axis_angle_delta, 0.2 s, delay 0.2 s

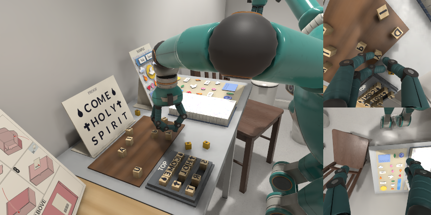R 327 -216 1043, 0 0 -100, 0 100 0, 126, tips 0 -75 146, 12 74 147, -12 74 147. L 476 310 827, 0 0 -100, -77 -64 0, 5, tips 0 21 146, 12 -14 147, -12 11 130. Base. Camera 195 842 1223, 43 -77 -47, -88 -47 -4

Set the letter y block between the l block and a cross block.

right position: 0.0 0.0 0.0
left position: 0.1 0.1 -1.5; rotation: 0.26 -0.49 -0.83 0.1; gripper: 0.5; thumb: 0.0 0.0 0.0; index: 0.0 0.0 0.0; middle: 0.0 0.0 0.0
base: 0.0 0.0 0.0
